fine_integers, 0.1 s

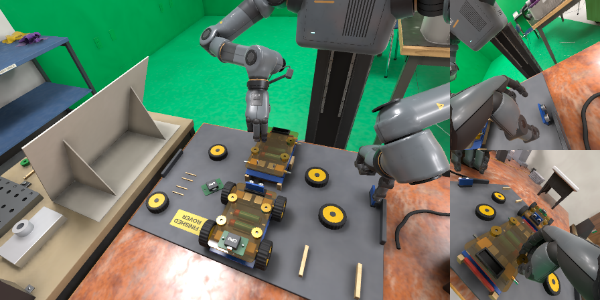R 466 -103 82, 1 0 -100, 94 34 1, 13, tips 14 30 123, 25 62 125, 6 58 123, -14 43 56. L 514 215 87, -2 -1 -100, 92 40 -2, 45, tips 17 -4 123, 27 -88 125, 6 -44 75, -13 -40 66. Camera 991 162 595, -56 -45 -69, -53 84 -12
46644,-10290,8236,18028,25650,63,1329,1374,3029,12302,2488,6240,12526,560,5778,12320,-1355,4273,5618,51391,21462,8718,-17174,-26105,278,4494,1651,-411,12341,2729,-8760,12460,560,-4351,7494,-1312,-4027,6616

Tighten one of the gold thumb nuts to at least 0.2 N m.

46671,-10151,8170,18089,25619,31,0,1575,3475,12203,2438,5990,12476,560,5680,12270,-1342,4255,5624,51416,21518,8684,-17170,-26109,291,4455,1662,-422,12345,2699,-8784,12458,560,-4350,7503,-1316,-4024,6579
